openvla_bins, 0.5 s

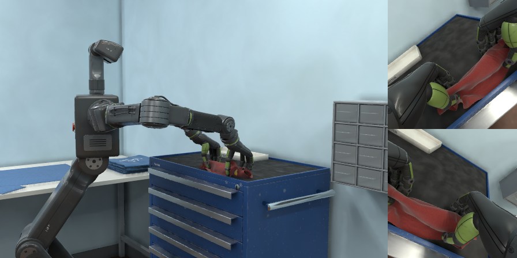R 160 162 1664, -11 96 25, 81 -6 58, 49, tips 14 10 124, 21 68 125, 4 78 126, -13 67 122, -27 69 109. L 75 150 1769, 7 99 -7, -92 4 -39, 14, tips 16 -32 124, 21 -59 125, 4 -63 126, -12 -56 122, -28 -58 109. Base. Camera 343, 0 -100 -10

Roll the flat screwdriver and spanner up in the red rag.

128 128 128 128 128 128 71 127 124 129 128 129 129 128 128 129 128 127 128 128 127 128 128 128 128 128 128 128 0 127 132 129 128 126 128 128 127 128 128 128 128 128 129 128 128 128 128
